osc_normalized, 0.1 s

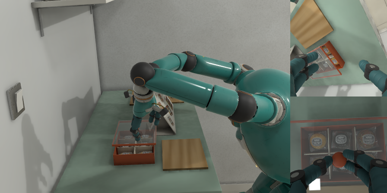R 584 162 123, 33 3 -94, 7 -100 -1, 18, tips 0 -19 145, 12 16 146, -12 17 147. L 512 418 214, 6 -43 -90, 54 77 -33, 72, tips 0 45 145, 12 -44 147, -12 -44 147. Base. Camera 379 1506 671, 11 -95 -30, -99 -10 -6

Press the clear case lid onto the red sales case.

[0.010, -0.003, -0.009, 0.000, 0.000, 0.000, 0.95, 0.000, 0.000, 0.000, 0.000, 0.000, 0.000, 0.000, 0.000, 0.000, 0.000, 0.000, 0.000, 0.000, 0.000, 0.000, -0.15, 0.000, 0.000, 0.000, 0.000, 0.000, 0.000, 0.000, 0.000, 0.000, 0.000, 0.000, 0.000]
